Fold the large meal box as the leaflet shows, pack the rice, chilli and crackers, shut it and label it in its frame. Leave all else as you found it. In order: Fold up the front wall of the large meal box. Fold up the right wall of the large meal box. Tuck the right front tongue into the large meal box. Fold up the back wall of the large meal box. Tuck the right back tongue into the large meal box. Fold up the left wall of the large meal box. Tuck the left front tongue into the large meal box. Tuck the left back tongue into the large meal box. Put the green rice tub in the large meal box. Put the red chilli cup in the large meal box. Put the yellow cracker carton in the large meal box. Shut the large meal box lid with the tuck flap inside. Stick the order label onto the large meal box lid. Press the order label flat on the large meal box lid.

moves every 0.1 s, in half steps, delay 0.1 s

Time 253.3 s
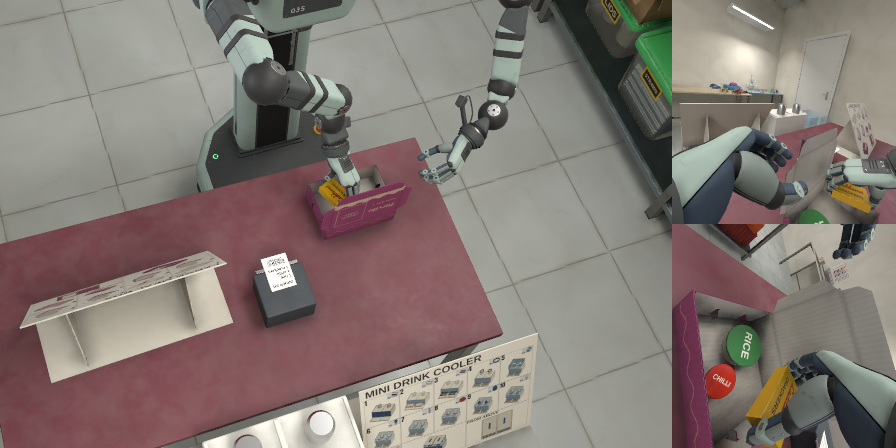C563 R550944489478595478571500429073t513496605i518581606m503581606r489581602e502848499 L598916493411545489491508599031t512482604i518439605m503439605r490438602e640852575

L516514486514474525500
L513514485514474525500
L511514486514474525500
L511514486513474523500
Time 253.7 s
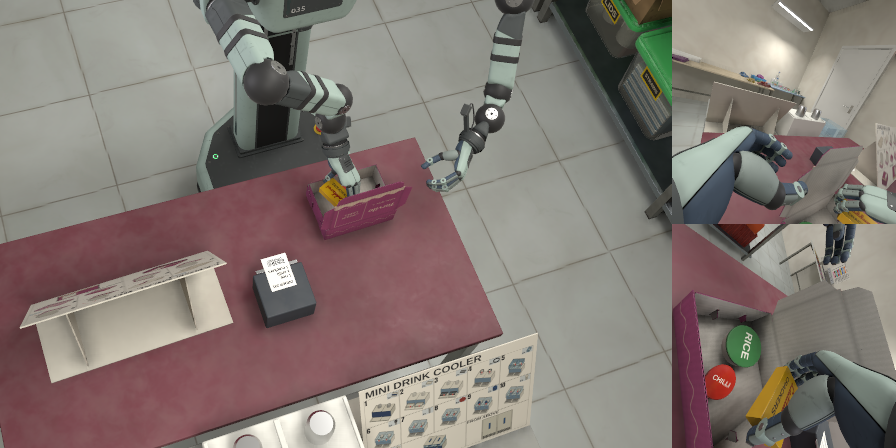C563 R550944489478595478571500429073t513496605i518581606m503581606r489581602e502848499 L601918490408531477474496596031t512482604i518439605m503439605r490438602e640857576

L508510490509482516500
L503502497503492507500
hold
L496498502
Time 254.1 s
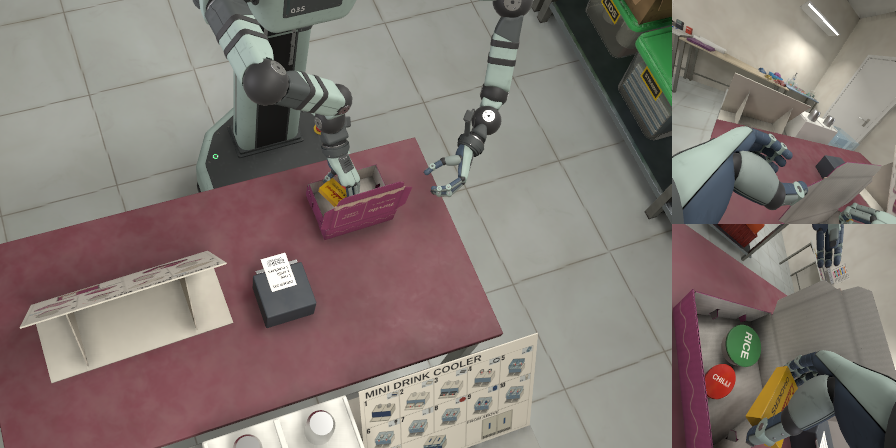C563 R550944489478595478571500429073t513496605i518581606m503581606r489581602e502848499 L603920487408524468464488593031t512482604i518439605m503439605r490438602e640860577

hold
hold
L494498501
R495500498 L491496500
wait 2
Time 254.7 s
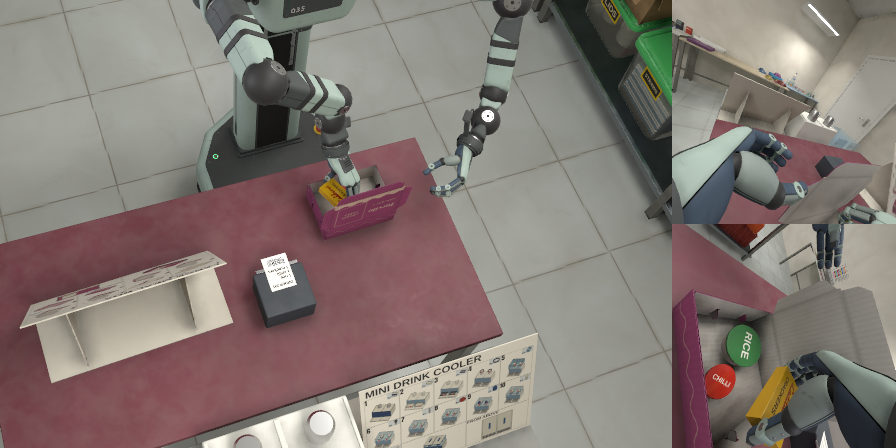C563 R550944489478595478571500429073t513496605i518581606m503581606r489581602e502848499 L602920487408524468464488593031t512482604i518439605m503439605r490438602e640860576

hold
hold
R500522496t501506502
R502548490
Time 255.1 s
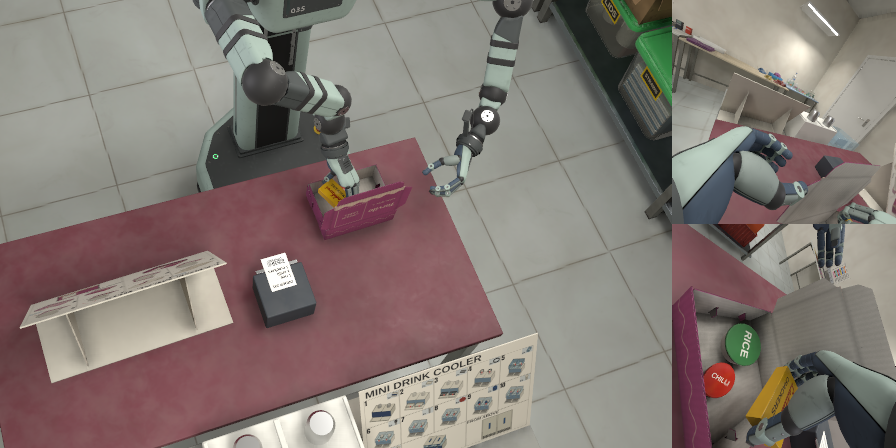C563 R550944488478595478571500429073t513496605i518581606m503581606r489581602e502848499 L602920487408524468465488593031t512482604i518439605m503439605r490438602e640860576

R501558493500498500500
R499554498e501546502
R496546502
R496536502t498507502
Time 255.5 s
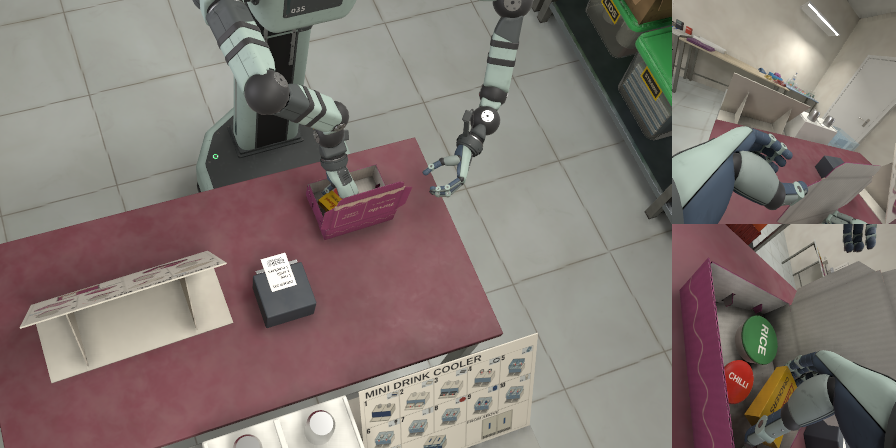C563 R550957487478595478571501430074t514494605i518581606m503581606r489581602e503856499 L602920487408524468464488593031t512482604i518439605m503439605r490438602e640860576

R499532503
R499528503t499505501i500498500
R496516502t500502500i500499500m500499500r500499500
Rt501499500i500501500m500501500r500501500
